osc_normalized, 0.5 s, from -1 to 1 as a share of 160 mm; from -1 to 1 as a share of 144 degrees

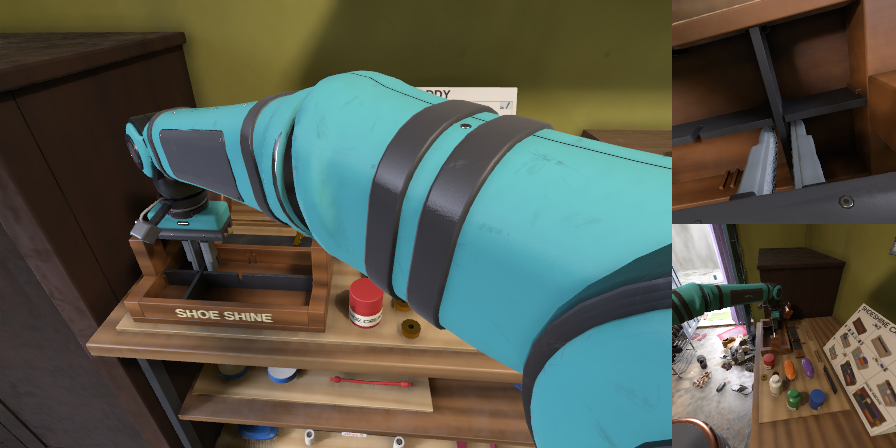R 434 756 854, 2 1 -100, -31 95 0, 14. Camera 98 366 1245, 77 32 -55, 38 -92 -1

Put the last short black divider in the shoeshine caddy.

[0.391, -0.422, 0.193, -0.001, 0.001, -0.125, 0.75]
